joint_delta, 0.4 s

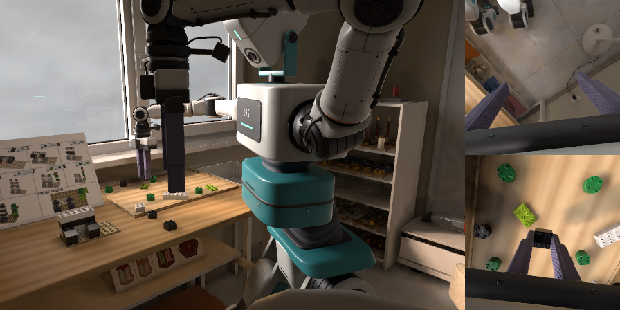R joints 80 81 -85 76 89 -85 -41, 413 -591 77, 0 0 -100, -58 81 0, 31. L joints -18 132 42 114 -47 88 -135, 355 260 316, 0 0 -100, 0 100 0, 128. Torso joints 308. Base. Camera 393 810 467, -24 -95 -22, -97 25 0

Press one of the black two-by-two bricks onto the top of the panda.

R546408494548492459653469 L500499500500500500500500 B500500500
